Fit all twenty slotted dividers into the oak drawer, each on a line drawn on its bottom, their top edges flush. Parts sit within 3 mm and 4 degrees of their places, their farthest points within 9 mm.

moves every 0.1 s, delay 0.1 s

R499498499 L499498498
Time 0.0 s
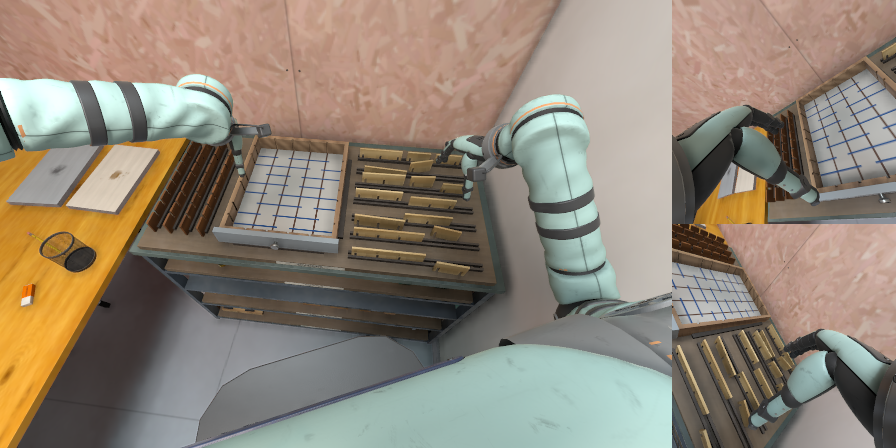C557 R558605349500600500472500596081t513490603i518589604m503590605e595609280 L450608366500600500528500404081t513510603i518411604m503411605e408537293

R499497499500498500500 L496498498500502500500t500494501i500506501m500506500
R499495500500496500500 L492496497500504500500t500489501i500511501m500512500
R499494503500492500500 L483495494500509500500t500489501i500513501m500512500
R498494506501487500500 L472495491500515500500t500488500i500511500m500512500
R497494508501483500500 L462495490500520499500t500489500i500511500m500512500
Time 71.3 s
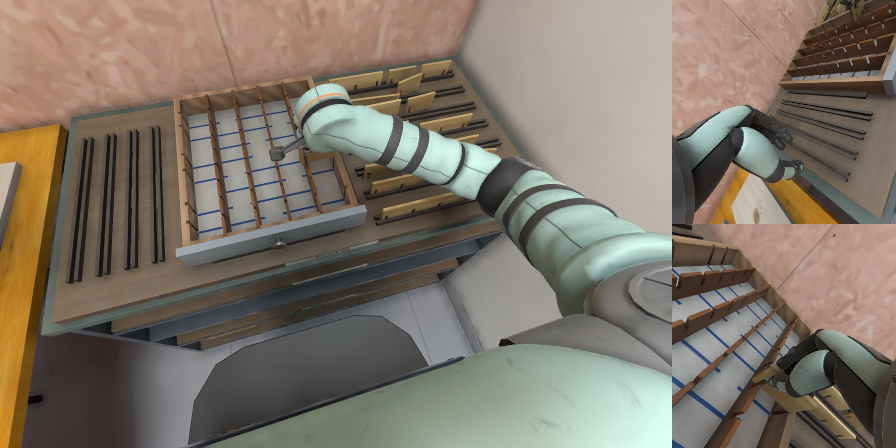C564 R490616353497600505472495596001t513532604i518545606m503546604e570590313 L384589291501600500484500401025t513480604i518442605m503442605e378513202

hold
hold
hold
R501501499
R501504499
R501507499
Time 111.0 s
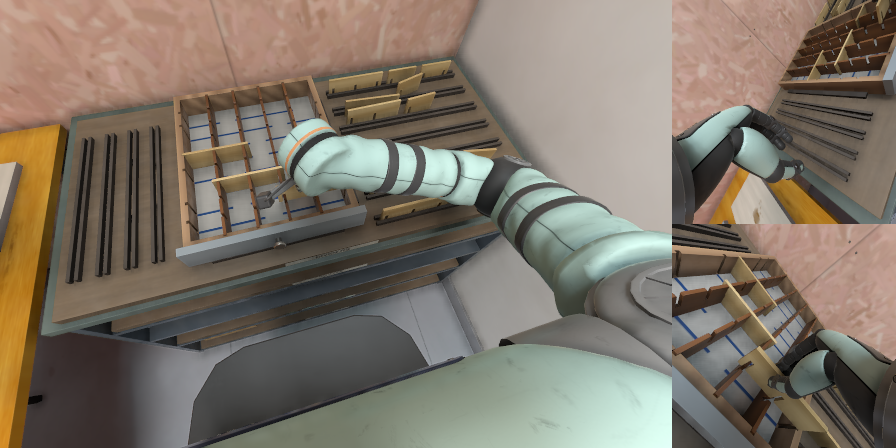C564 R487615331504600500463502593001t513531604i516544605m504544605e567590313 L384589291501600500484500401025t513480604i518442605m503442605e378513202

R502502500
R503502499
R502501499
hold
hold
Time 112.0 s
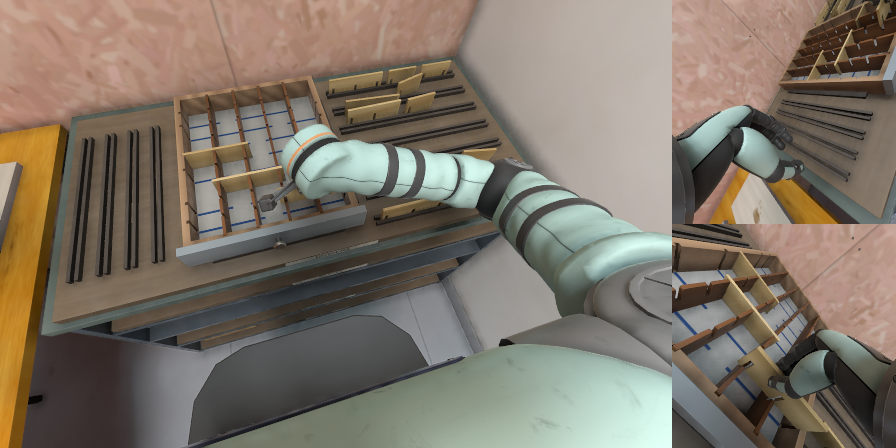C564 R488619331504600500463502593001t514531604i516544605m504544605e568591312 L384589291501600500484500401025t513480604i518442605m503442605e378513202

R501511499
R501512499
R501512500
R502513500
R502512499
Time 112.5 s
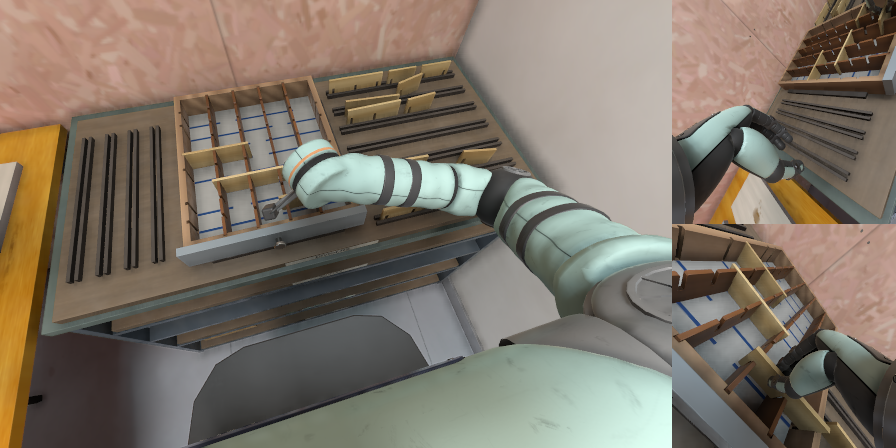C563 R488626331504600500463502593001t514531604i516544604m504543605e569593311 L384589291501600500484500401025t513480604i518442605m503442605e378513203

R502511500
R501508500
R501505499
R501504499
hold
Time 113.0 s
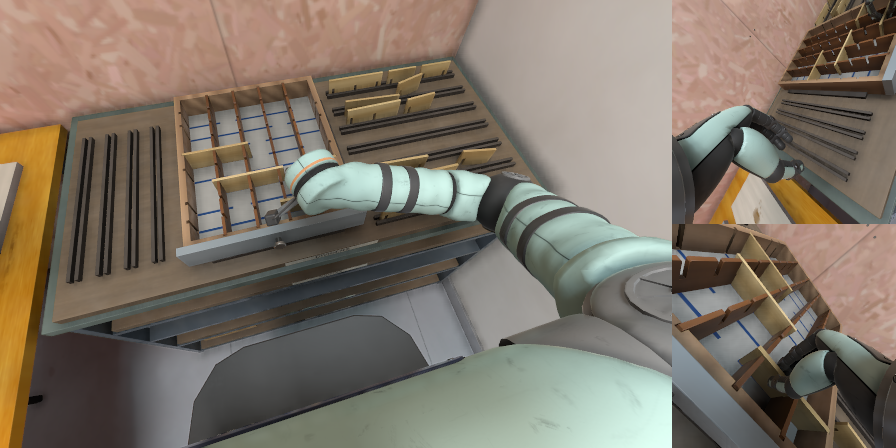C563 R488629332504600500463501593000t514531604i516544604m504543605e569594310 L384589291500600500484500401025t513480604i518442605m503442605e378513203

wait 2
R502501499t501509497i500495498m500497499
R502500499t500501500i500499500m500499500
R501499499t500499500i500501500m500501500
R501497499t500498500i500501500m500502500
R501491499t500498500i500502500m500502500
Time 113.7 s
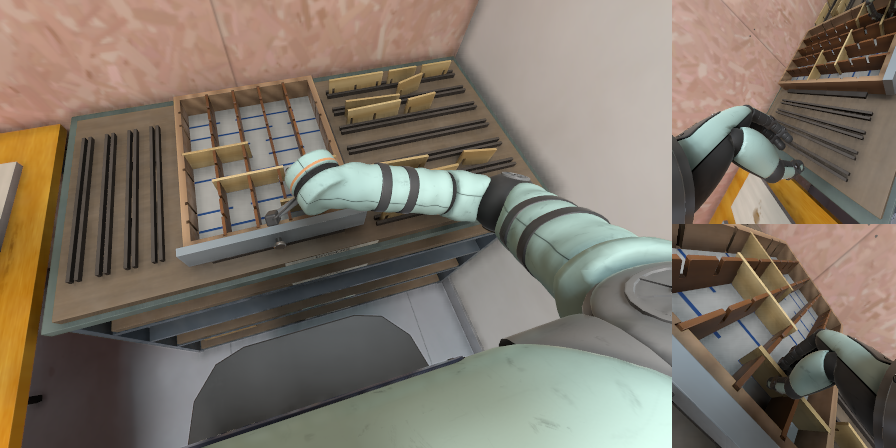C564 R488629331504600500463502593005t514528605i516546605m504545606e569594309 L384589291501600500484500401025t513480604i518442605m503442605e378513202

R502483499t500498500i500503500m500503500
R504474500t500492500i500509500m500511500e500490508
R509468504500501500500t499493500i501510501m500512500
R524470511500502501500t499495500
R540476518500503501500m499504500
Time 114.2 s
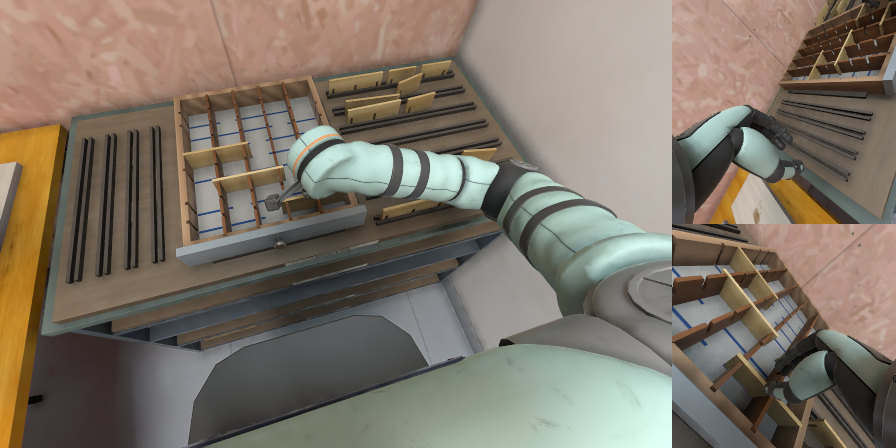C564 R493616334503600500465501594023t513521605i517556605m504557606e573589313 L384589291501600500484500401025t513480604i518442605m503442605e378513202

R551485523500504501500i501502500
R556492526500504501500
R557497527501504501500
R556501527501505501500
R553506526500505501500
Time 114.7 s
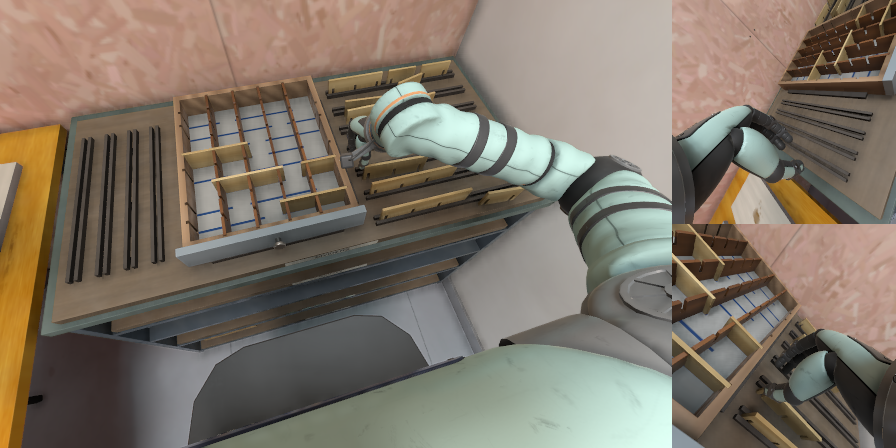C564 R522612348501600500472500596025t513520605i518558605m503558606e600580305 L384589291501600500484500401025t513480604i518442605m503442605e377513202

R547510523500504501500
R537515517
R525519511501502500500
R513516506
R504511501
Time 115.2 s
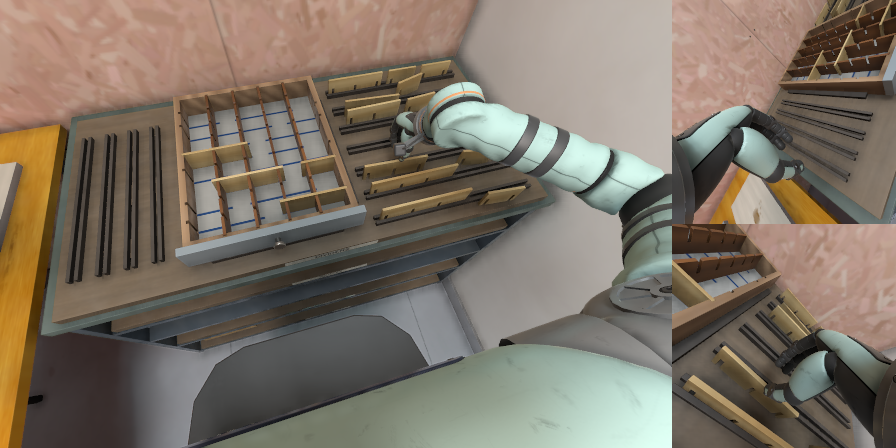C564 R539620357500600500476500597025t513520605i518558605m503558606e610577298 L384589291500600500484500401025t513480604i518442605m503442605e377513202

R501506499500500500500
hold
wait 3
R500498499
R499498499
hold
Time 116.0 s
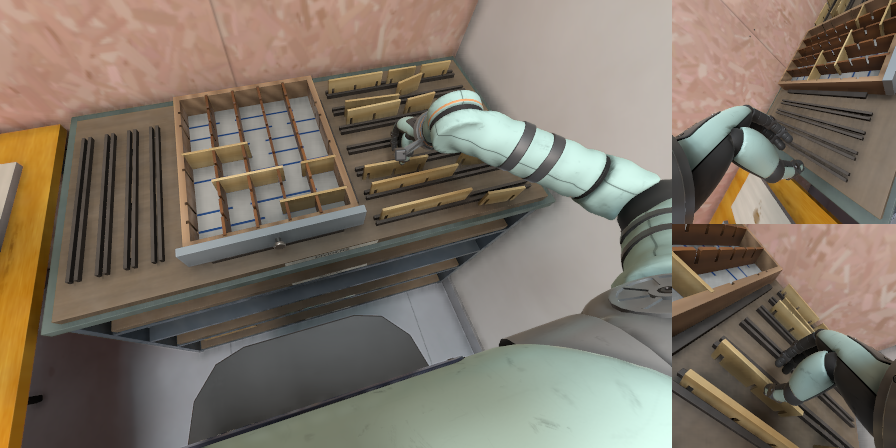C564 R539623357500600500477500597025t513520605i518558605m503558606e610579297 L384589291500600500484500401025t513480604i518442605m503442605e377513202

hold
hold
R501503499t500506500i500494500m500494500
R501508498
R501511498t500506500i500494500m500494500
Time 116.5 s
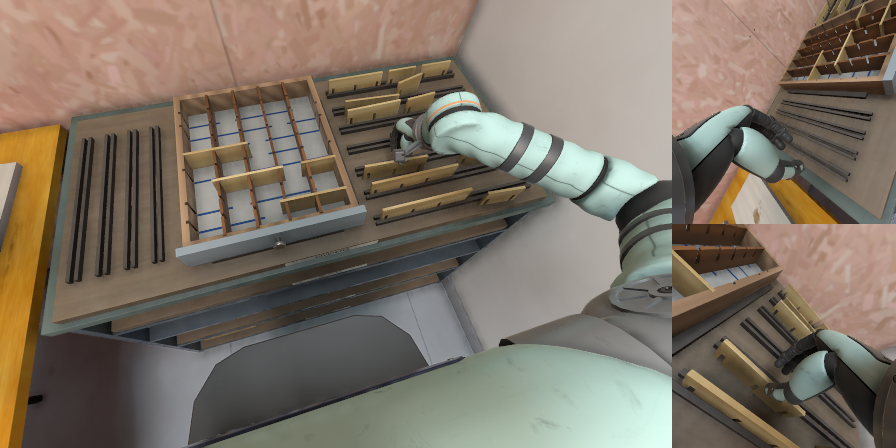C564 R539624357500600500476500597020t513523605i518555606m503555606e610579297 L384589291500600500484500401025t513480604i518442605m503442605e377513202

R500512499t500505500i500494500m500494500
R500510499t500505500i500494500m500494500
R501506499t500505500i500494500m500494500
R501503499t500505500i500493500m500494500
Rt500501499i500496499m500498499
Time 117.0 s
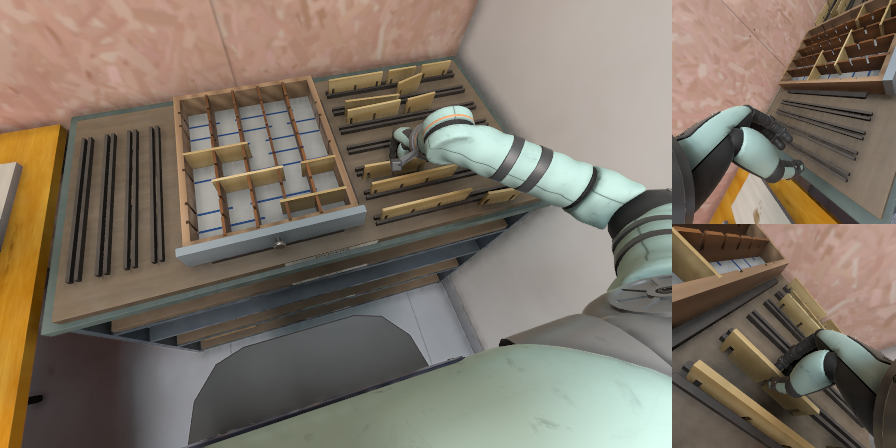C564 R539629357500600500477500597004t513530605i518547606m503546606e609582295 L384589291500600500484500401025t513480604i518442605m503442605e377513202

Rt501508497i499495497m500497498
Rt502516494i499492496m500496497
Rt502521492i499489495m501495497
Rt502519492
Ri499488495m501494497
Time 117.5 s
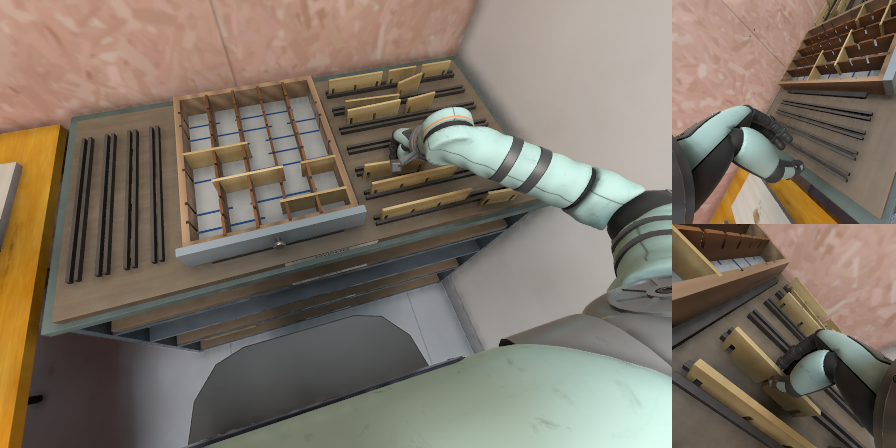C564 R539630357500600500477500597001t513532604i518545605m504546605e609582295 L384589291500600500484500401025t513480604i518442605m503442605e377513202

Rm500493497
Rt502517493
Ri498489495
hold
hold
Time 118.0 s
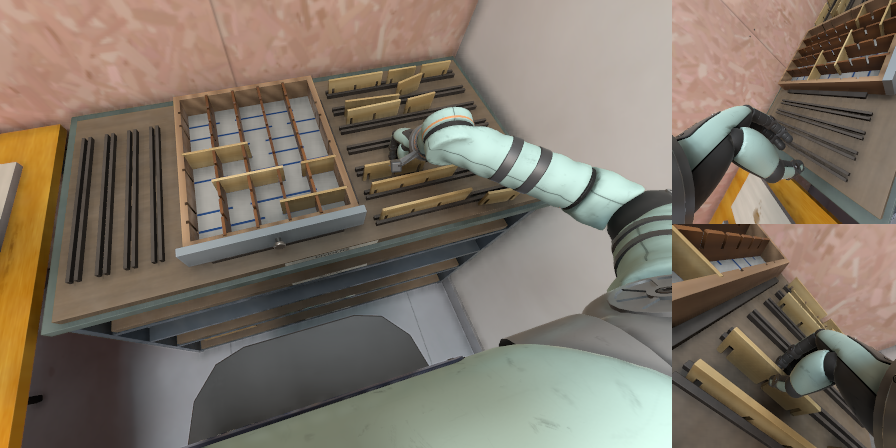C564 R539630357500600500477500597001t513532604i519545605m503546606e609582295 L384589291500600500484500401025t513480604i518442605m503442605e377513202

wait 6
R500494499
R500487499500499500500
R501477499500498500500
R501468499500498500500
R499463499
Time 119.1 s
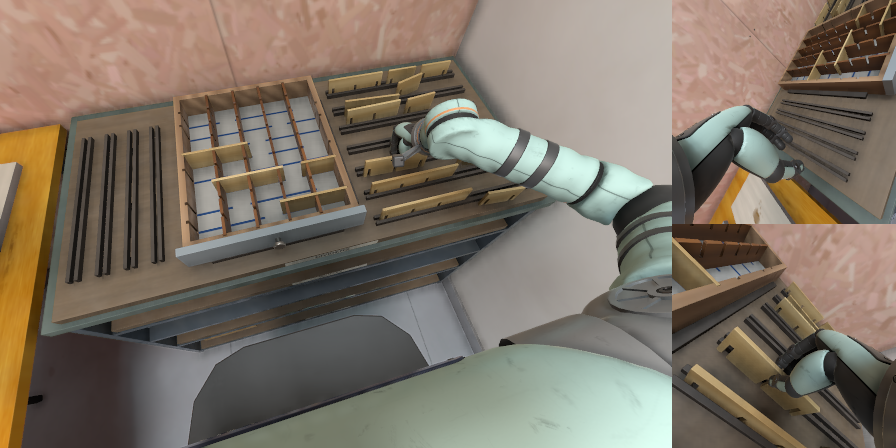C564 R539623356500600500475500597001t513532604i519545605m503546606e610577297 L384589291500600500484500401025t513480604i518442605m503442605e377513202

R495462498
R482468494
R468476490501499500500
R456484487
R448490485501499501500
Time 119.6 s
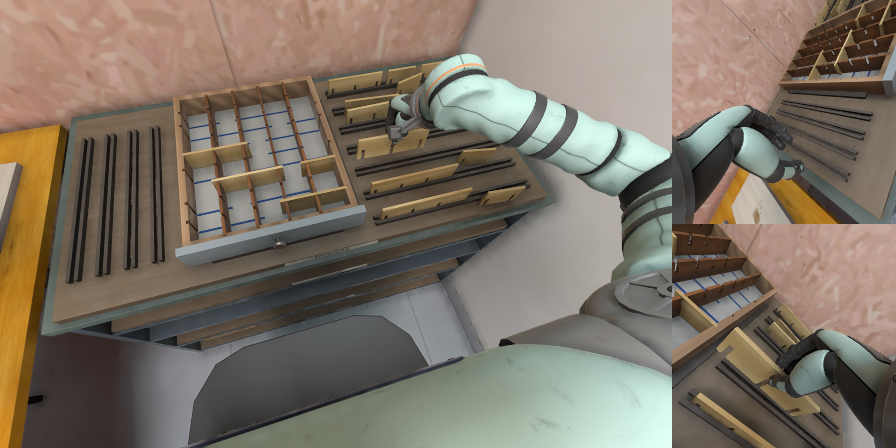C564 R529607354500600501474499596001t513532604i519545605m503546606e602575306 L384589291500600500484500401025t513480604i518442605m503442605e377513202

R445495484501499501500
R446499483501498501500
R446501483501498501500
R447502484502499501500
R450503485502499501500
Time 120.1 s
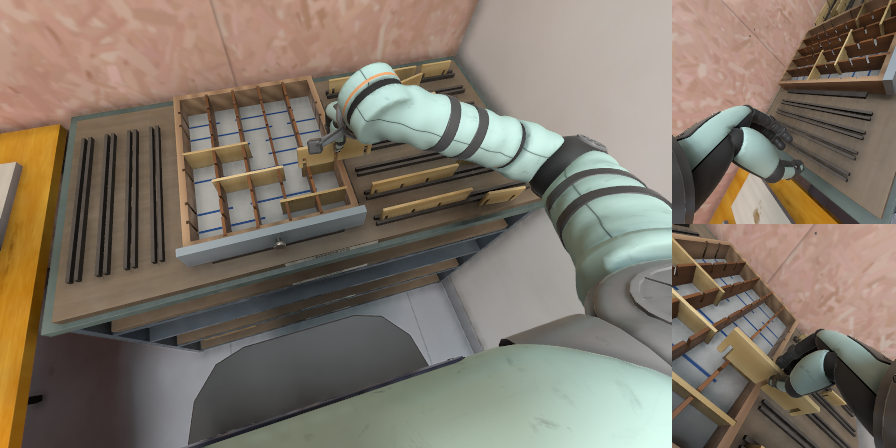C564 R502606346499600503471497596001t513532604i519545605m503546606e582580315 L384589291500600500484500401025t513480604i518442605m503442605e378513202

R455505486
R464507488501499501500
R474508491
R486508495
R495507497
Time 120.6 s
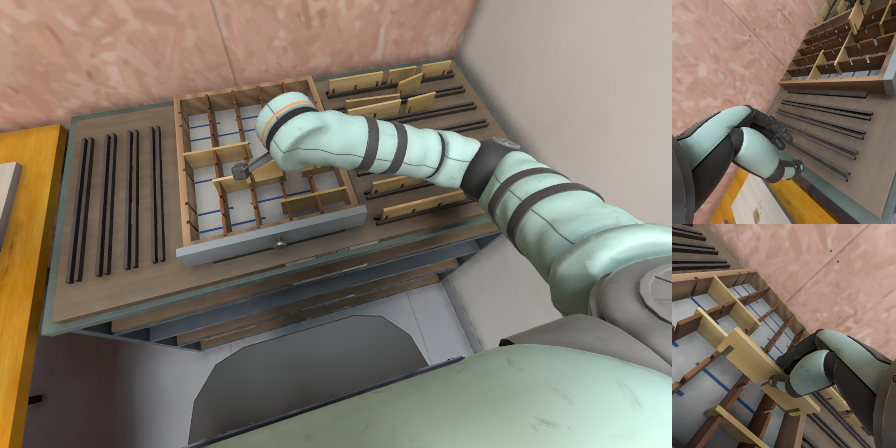C564 R479610339499600505470495595001t513532604i519545605m503546606e560585317 L384589291501600500484500401025t513480604i518442605m503442605e378513202

R500504498
hold
hold
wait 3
R502498500
hold
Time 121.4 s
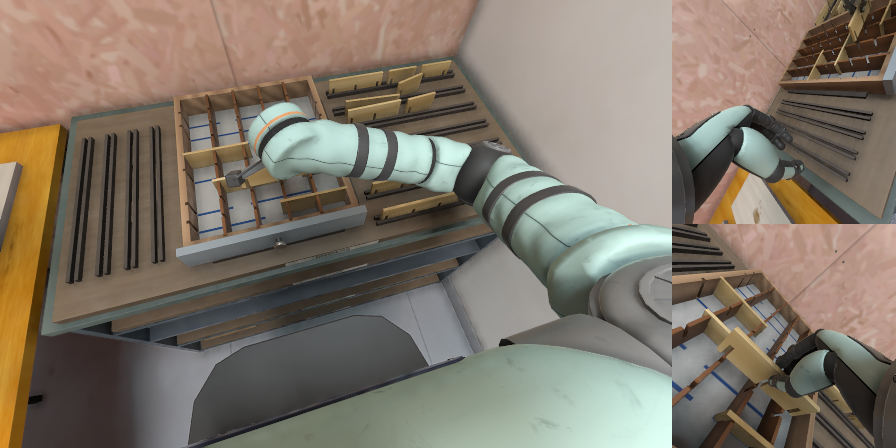C564 R477612339498600505470495595001t513532604i519545605m503546606e559586316 L384589291501600500484500401025t513480604i518442605m503442605e378513202

R502499499
hold
hold
R501502499501501499500
R502506498502502499500
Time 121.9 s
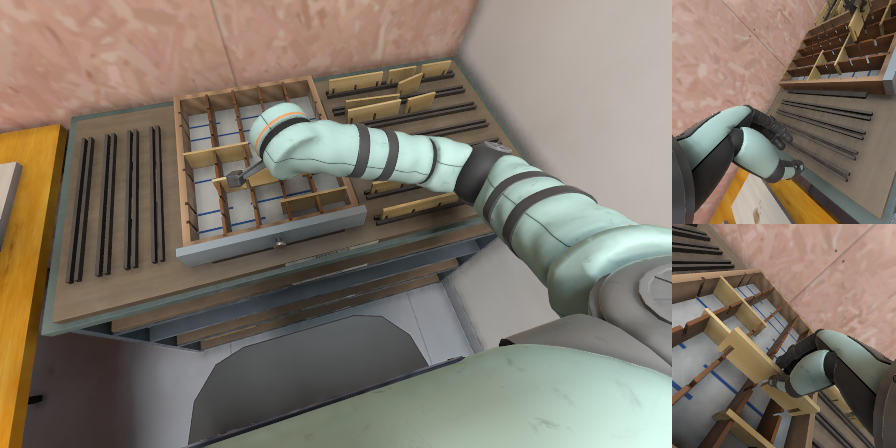C564 R477612339498600505470495595001t513532604i519545605m503546606e559586316 L384589291501600500484500401025t513480604i518442605m503442605e378513202

R502505498502502499500
R501503499502502499500
R501503499
R501503499
R501502499
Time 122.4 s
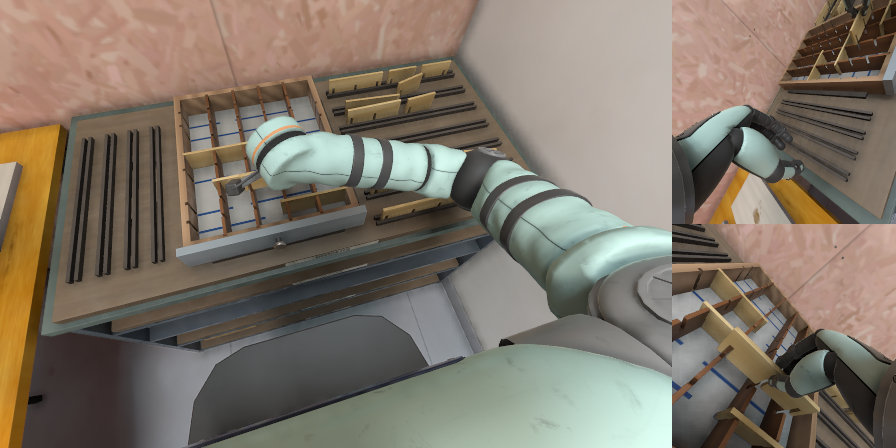C564 R478616339500600508473492596001t513532604i519545605m503546606e558588315 L384589291501600500484500401025t513480604i518442605m503442605e378513202

R501502499
hold
hold
hold
R502501500
R502503500
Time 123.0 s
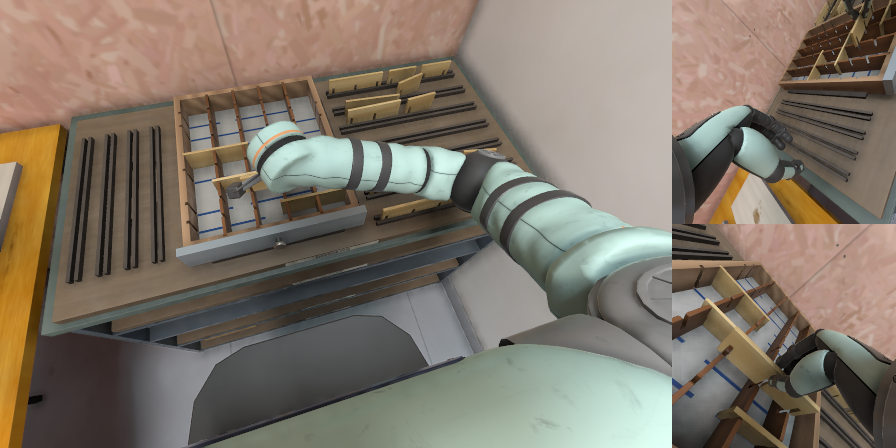C564 R478617339500600508473492596001t513532604i519545605m503546606e558588315 L384589291501600500484500401025t513480604i518442605m503442605e378513202

R501506499
R501509499
R501509499499499500500
R501506500500498500500
R501504500500497501500
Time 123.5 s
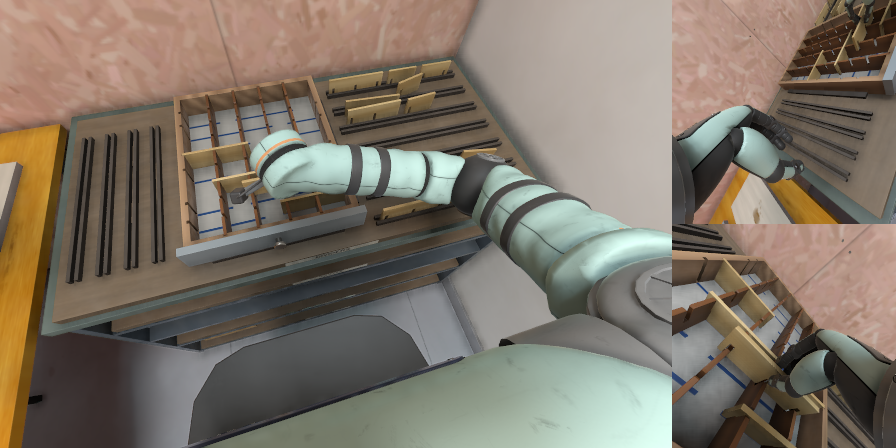C564 R478622339500600507472493596001t513532604i519545605m503546606e559590314 L384589291500600500484500401025t513480604i518442605m503442605e378513202

R501502499
R501500499500502500500e498499501
R501500499500506500500e495501500
R501500499500503500500
R501500499500498500500
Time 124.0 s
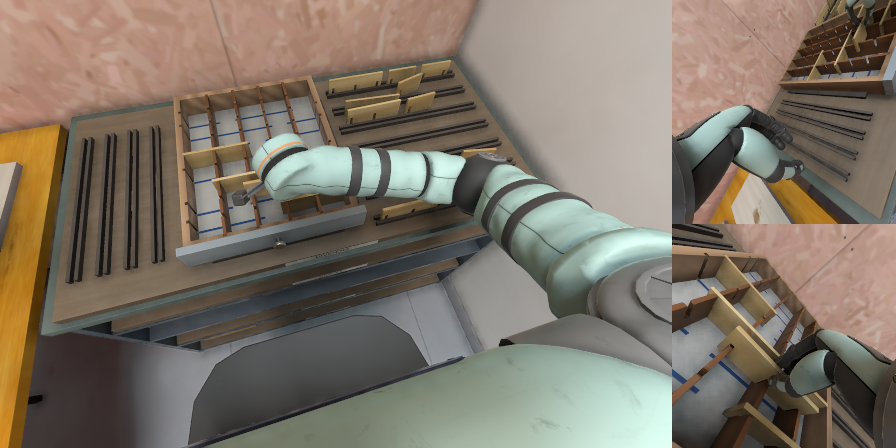C564 R478623339500600507475493597001t513532604i519545605m503546606e559590314 L384589291501600500484500401025t513480604i518442605m503442605e378513202

hold
hold
hold
R500498499501497498500
R501497499501495497500
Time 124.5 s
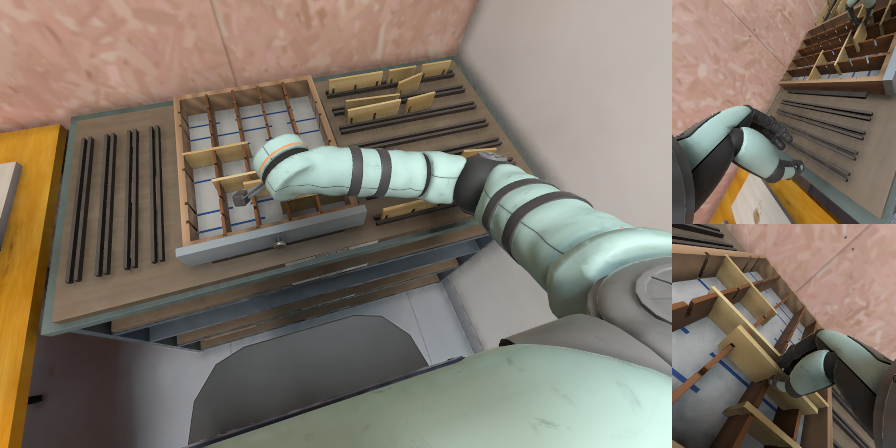C564 R478623339500600508472493596001t513532604i519545605m503546606e559589315 L384589291500600500484500401025t513480604i518442605m503442605e378513202

R502497499501496498500
R502498499500497499500
R501499499
R501500500
R500500500500501500500
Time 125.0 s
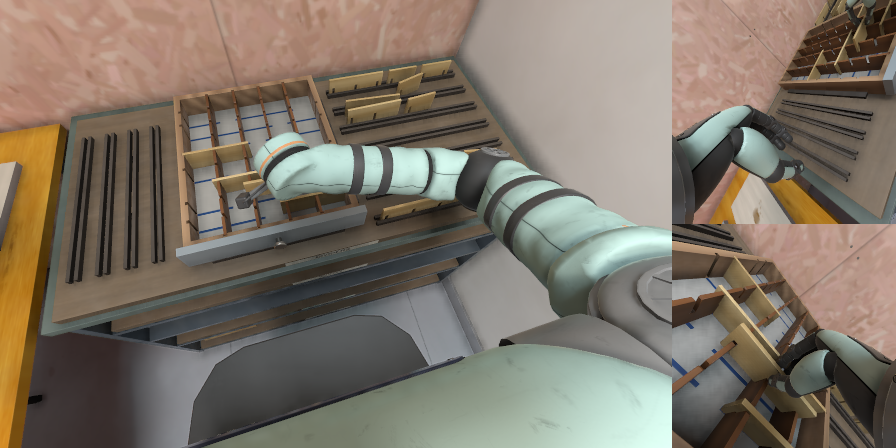C564 R478623339503600508466493594001t514532604i519545605m503545606e560588315 L384589291500600500484500401025t513480604i518442605m503442605e378513202

R500500499500503500500
R500499499500503500500
R501499499500503500500
hold
hold
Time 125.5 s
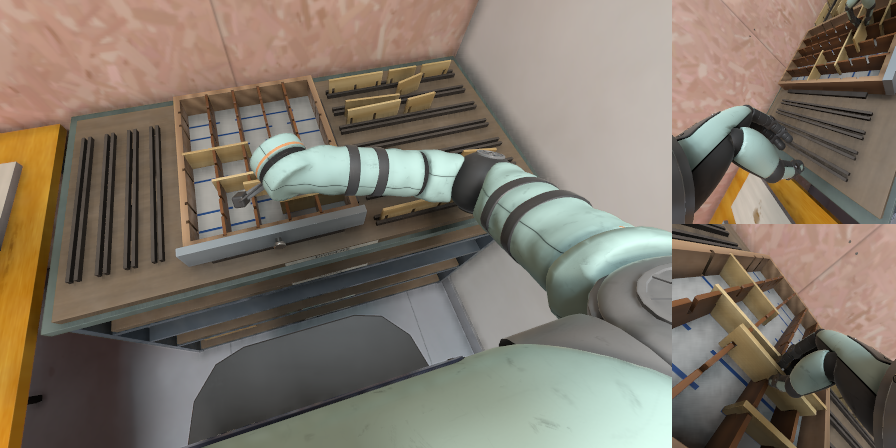C564 R478623339503600508471493595001t514532604i519545605m503545606e558589314 L384589291500600500484500401025t513480604i518442605m503442605e378513202

Rt502513495i498492496m500495497
Rt501504499i499497499m500498499
Rt500499500i500501500m500501500
Rt500499500i501501500m500501500
Rt500498500i501502500m500502500
Rt500498500i500502500m500502500
Rt500495500i500506500m500507500
Rt500495500i499506500
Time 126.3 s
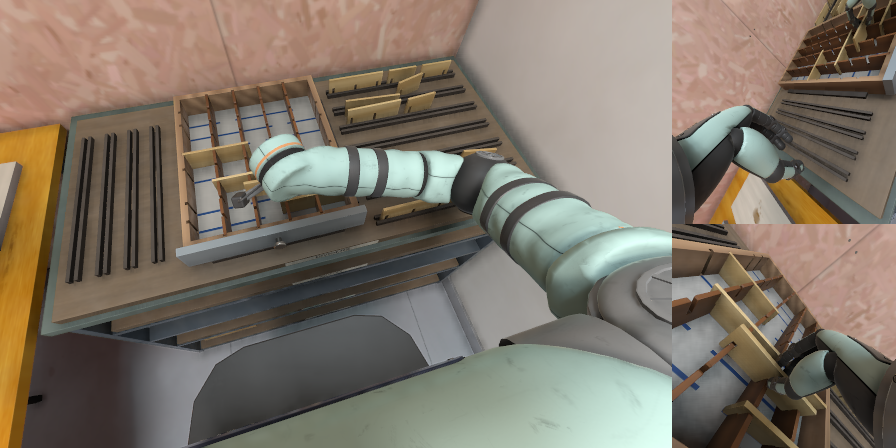C564 R478623339503600508471493595008t513529604i519548605m503548606e558589314 L384589291501600500484500401025t513480604i518442605m503442605e378513202

Rt500497500
Ri499502500m500502499
Ri499501500
hold
R501497499
R501490499t499500500
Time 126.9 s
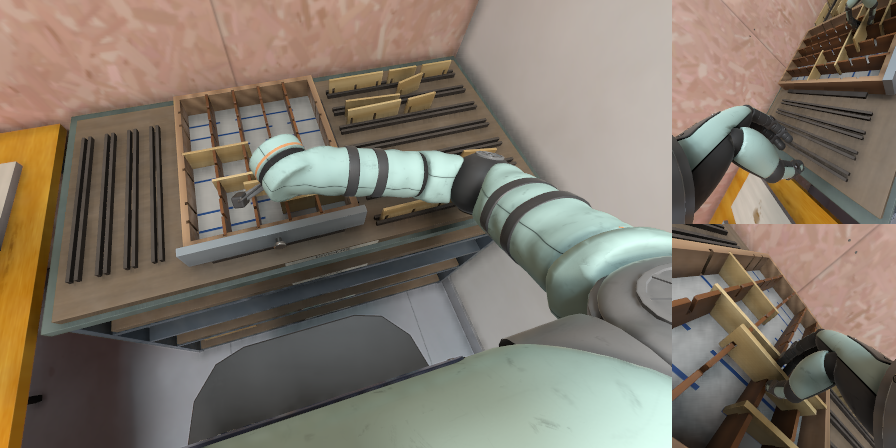C564 R478623339503600508471493595017t513525604i518554605m503554605e558589314 L384589291501600500484500401025t513480604i518442605m503442605e378513202

R500483499
R498484498499500501500
R496487496498500501500
R493492494497500500500
R490496492495501501500
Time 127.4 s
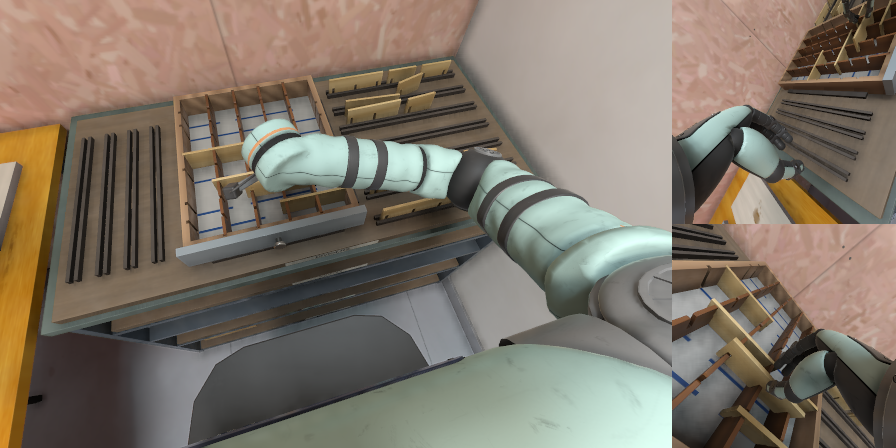C564 R476616337503600505471496596017t512525604i518554605m503554605e555588315 L384589291500600500484500401025t513480604i518442605m503442605e378513202

R486498490493501501500
R485499489493500501500e484498500
R490501492495500501500
R496503496
R501502498
